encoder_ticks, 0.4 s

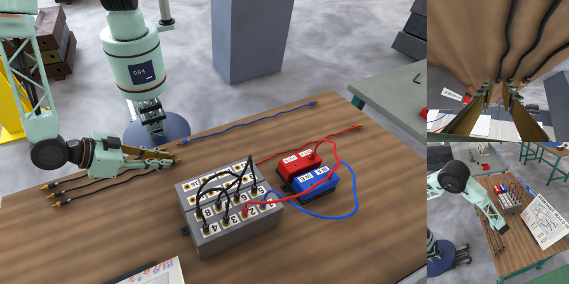R joints 25 60 95 52 68 24, 775 -69 41, -2 82 -57, -100 -2 0, 26. Torso joints 153. Base. Camera 1355 -116 721, -63 26 -73, 41 91 -3
2330,2735,3125,2644,2825,2325,26,153,0,0,2048

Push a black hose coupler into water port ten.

2321,2743,3131,2657,2814,2316,26,153,0,0,2048
